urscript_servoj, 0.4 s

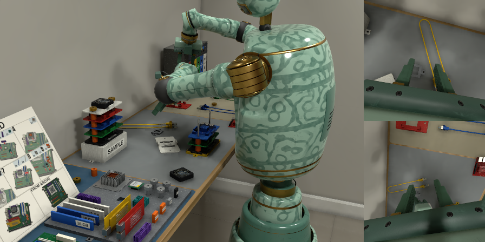R joints 100 55 -75 117 133 -134 -3, 471 -275 249, 18 -14 -97, -91 -39 -12, 41. L joints 80 -12 -89 74 68 -105 -61, 534 -135 93, 59 0 -81, -1 -100 0, 42. Torso joints 291. Base. Camera -230 1492 698, 35 -87 -34, -93 -38 1
servoj([1.7384, 0.9615, -1.3029, 2.0407, 2.3289, -2.3407, -0.0585]) # right
rq_move(160) # right
servoj([1.4014, -0.2030, -1.5529, 1.2922, 1.1871, -1.8336, -1.0607]) # left
rq_move(158) # left
set_torso([0.291])
set_base([0.000, 0.000, 0.0000])

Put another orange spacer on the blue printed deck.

servoj([1.7354, 0.9652, -1.3000, 2.0410, 2.3269, -2.3389, -0.0630]) # right
servoj([1.4015, -0.2070, -1.5533, 1.2868, 1.1872, -1.8336, -1.0619]) # left
set_base([0.000, -0.063, -0.0015])
